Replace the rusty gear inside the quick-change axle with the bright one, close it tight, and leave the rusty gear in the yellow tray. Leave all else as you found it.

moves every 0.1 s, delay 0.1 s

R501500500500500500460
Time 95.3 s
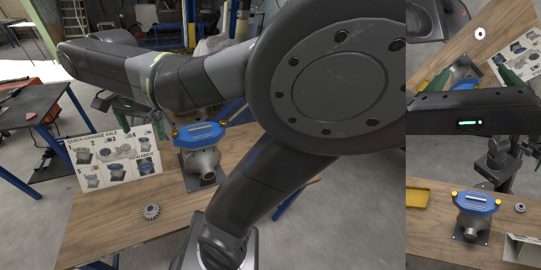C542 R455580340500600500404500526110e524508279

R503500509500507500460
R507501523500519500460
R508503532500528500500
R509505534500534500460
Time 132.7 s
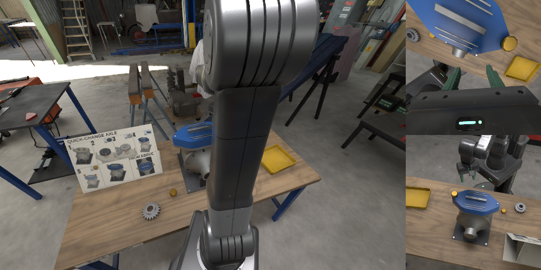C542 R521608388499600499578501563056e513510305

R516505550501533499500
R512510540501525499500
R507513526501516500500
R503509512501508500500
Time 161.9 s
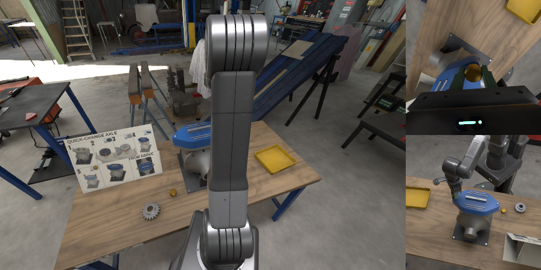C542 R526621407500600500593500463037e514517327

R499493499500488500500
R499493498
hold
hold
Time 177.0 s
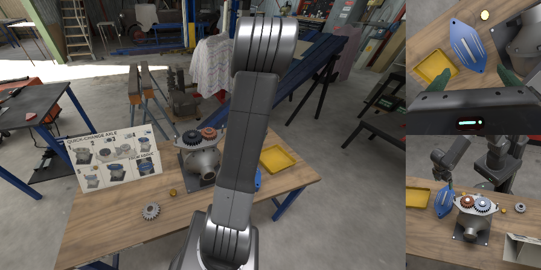C542 R556632390500600500401500517104e524515322

R465455508500522500500
R455467510500522501500
R447478511500522501500
R443489512500520500500
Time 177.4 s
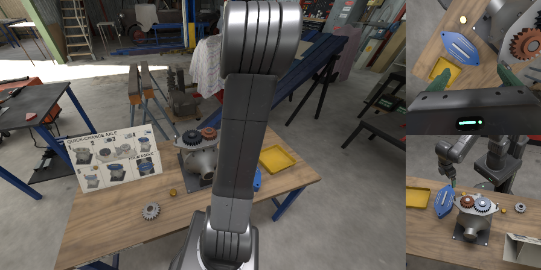C542 R540614394500600500413500549104e517512314

R442498513500519500500
R445506513500517501500
R450512511500514501500
R465519507500510501500
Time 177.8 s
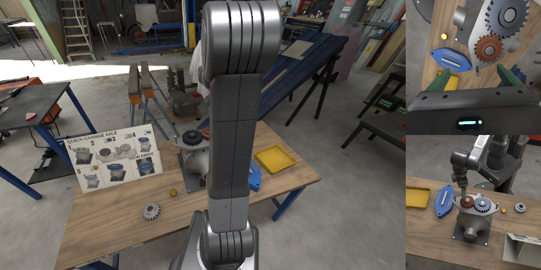C542 R516614399501600500429500571104e510514317

R481522504500506501500
R493515501500503501500
hold
hold
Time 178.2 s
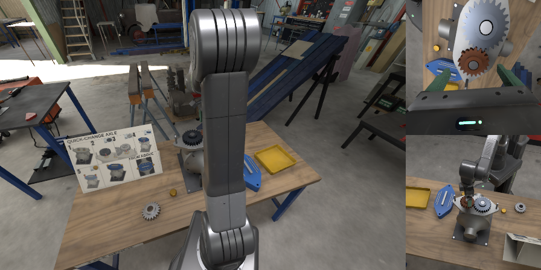C542 R508621401500600499436501577104e508515321

R501500499
hold
hold
hold
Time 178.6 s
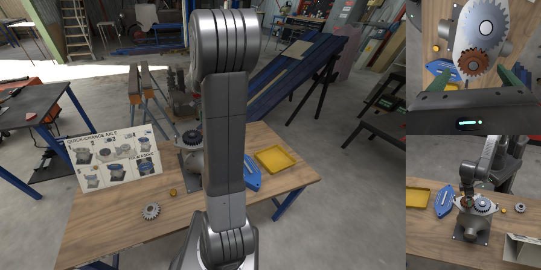C542 R508621401500600500435500576104e508515321

R501500499
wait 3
R500507499500503500500
R500516499500506500500
R500521499500506500500
R500521499
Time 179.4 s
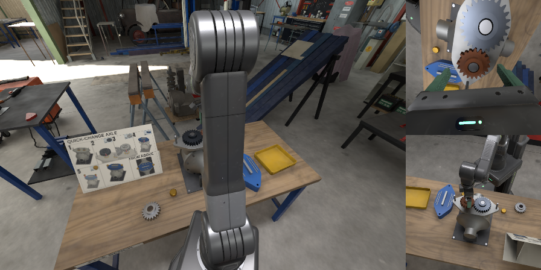C542 R508626401500600500440500580104e507516324

R501518499
R501514499
R500507499
R500502499
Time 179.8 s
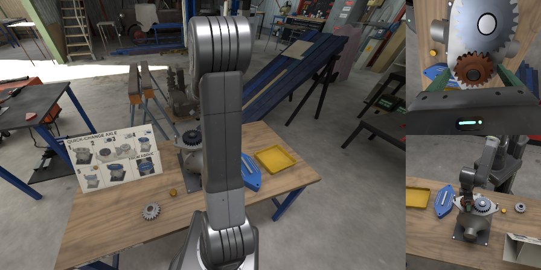C542 R508633401500600500441500581104e507518328

hold
R501499499500500500460
R500499499500500500460
R500499499500500500460
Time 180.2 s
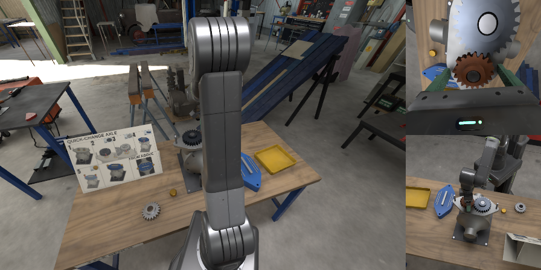C542 R508634401500600500441500581100e507518328

R500499499501500500460
R501499499501500500490
R501500499500500500490
R501500499500500500490
